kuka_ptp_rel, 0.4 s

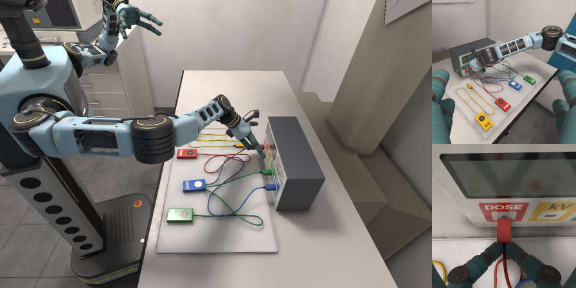R joints 94 33 -109 79 -129 61 -7, 688 -225 883, 65 -23 -72, -34 -94 0, 112, tips 19 -92 115, 19 92 115, -19 8 131, -19 -8 131. L joints 44 59 4 131 -63 70 -89, 368 134 1219, 33 -90 -29, -92 -38 10, 112, tips 19 66 131, 19 -66 131, -19 -66 131, -19 66 131. Torso joints 626. Base. Camera 314 -766 1457, 26 69 -67, 94 -35 1

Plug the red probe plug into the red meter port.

R: PTP_REL {A1 -0.80, A2 -1.35, A3 0.32, A4 -3.76, A5 0.94, A6 -1.48, A7 -2.03}
R: SET_middle({middle_x 0.0, middle_y 4.1, middle_z 2.0})
R: SET_ring({ring_x 0.0, ring_y -4.9, ring_z 2.0})
L: PTP_REL {A1 0.24, A2 -0.10, A3 -0.55, A4 -0.32, A5 -0.19, A6 -0.03, A7 -0.20}
